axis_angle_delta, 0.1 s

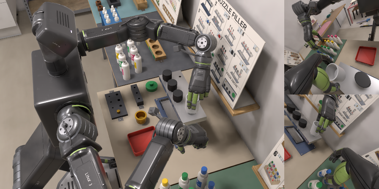R 392 -296 256, -1 0 -100, 94 35 -1, 45, tips 15 17 124, 24 77 125, 7 77 125, -10 40 65, -21 39 59. L 487 -98 252, 0 1 -100, 51 86 1, 64, tips 15 -7 124, 24 -86 126, 6 -86 126, -10 -42 60, -22 -40 54. Base. Camera 126 -814 1151, 15 66 -74, 96 -27 -5

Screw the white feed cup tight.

right position: 0.0 0.0 0.0; gripper: 4.5; thumb: 0.0 0.0 0.0; index: 0.0 0.0 0.0; middle: 0.0 0.1 0.0; ring: 0.0 0.0 0.0; little: 0.0 0.0 0.0
left position: -0.1 0.0 0.0; rotation: 0.00 0.00 1.00 24.3; gripper: 6.2; thumb: 0.0 -0.1 0.0; index: 0.0 0.0 -0.1; middle: 0.0 -0.1 0.0; ring: 0.0 0.2 0.4; little: 0.1 0.1 0.5
base: 0.0 0.0 0.0
